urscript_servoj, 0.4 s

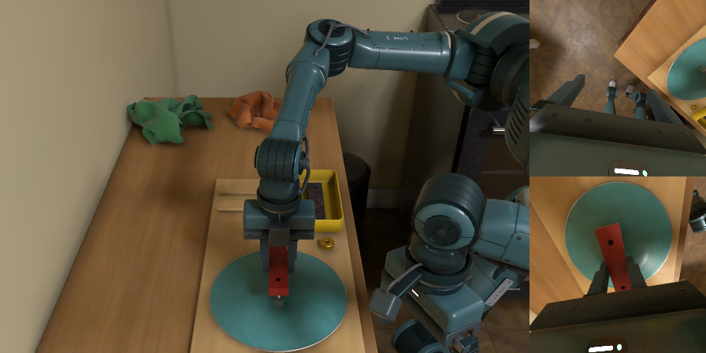R joints 98 24 -108 76 -79 77 -14, 545 -130 88, 1 0 -100, -89 45 -1, 31. L joints 99 36 -88 86 -83 97 -129, 514 174 193, 0 0 -100, 0 -100 0, 110. Torso joints 348. Base. Camera 874 495 752, -36 -74 -57, -90 44 -1
servoj([1.7146, 0.4252, -1.8922, 1.3317, -1.3826, 1.3489, -0.2405]) # right
rq_move(183) # right
servoj([1.7201, 0.6204, -1.5443, 1.5011, -1.4563, 1.6917, -2.2515]) # left
rq_move(0) # left
set_torso([0.348])
set_base([0.000, 0.000, 0.0000])

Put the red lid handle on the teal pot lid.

servoj([1.6992, 0.4229, -1.8977, 1.3286, -1.3923, 1.3340, -0.2396]) # right
rq_move(202) # right
set_base([0.000, 0.000, -0.0003])
